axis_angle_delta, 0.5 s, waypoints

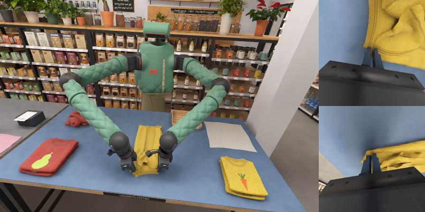R 875 -234 17, -2 27 -96, -99 11 5, 5. L 889 -95 16, -7 -15 -99, -99 11 5, 7. Base. Camera 1421 -214 711, -86 16 -49, 16 99 5

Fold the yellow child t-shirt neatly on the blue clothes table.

right position: -0.8 0.0 -0.3; rotation: -0.97 0.20 0.11 0.1; gripper: 0.7
left position: -0.8 0.1 -0.4; rotation: 0.29 0.00 -0.96 0.1; gripper: 0.7
base: 0.0 0.0 0.0
